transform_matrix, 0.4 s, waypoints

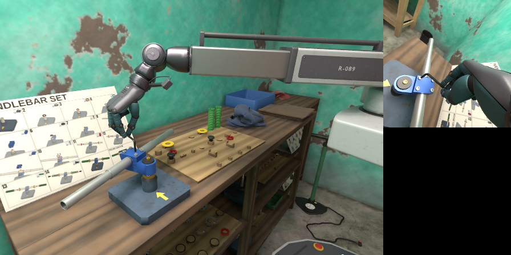R 438 716 184, 9 -1 -100, -11 99 -2, 0, tips 15 39 122, 24 55 121, 7 54 123, -8 29 64, -17 31 57. Base. Camera -169 892 433, 78 -52 -36, -55 -83 2
matrix: -0.990 -0.105 0.091 0.438 -0.107 0.994 -0.012 0.716 -0.089 -0.022 -0.996 0.184; gripper: 0.000; thumb: 0.015 0.039 0.122; index: 0.024 0.055 0.121; middle: 0.007 0.054 0.123; ring: -0.008 0.029 0.064; little: -0.017 0.031 0.057
base: 0.000 0.000 0.000

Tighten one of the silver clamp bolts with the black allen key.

matrix: -0.979 -0.184 0.090 0.435 -0.185 0.983 0.005 0.719 -0.090 -0.012 -0.996 0.179; thumb: 0.017 0.055 0.115; index: 0.022 0.048 0.119; middle: 0.006 0.047 0.119; little: -0.016 0.031 0.058
